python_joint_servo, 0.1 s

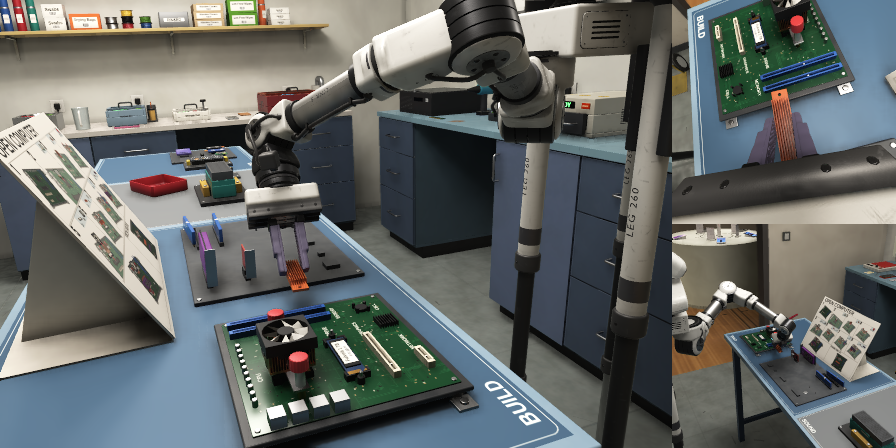R joints -51 114 109 108 96 97 -144, 716 149 55, -1 64 -77, 100 2 0, 22. Torso joints 639. Base. Camera 805 848 335, -21 -93 -30, -97 23 -5
arm.servo_j([-0.886, 1.987, 1.907, 1.888, 1.667, 1.700, -2.511])
arm.gripper.move(0.022)
torso.move(0.639)
base.move(0.000, 0.000, 0.000)

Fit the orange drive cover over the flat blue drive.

arm.servo_j([-1.033, 1.962, 1.878, 1.891, 1.748, 1.692, -2.417])
arm.gripper.move(0.000)
torso.move(0.640)
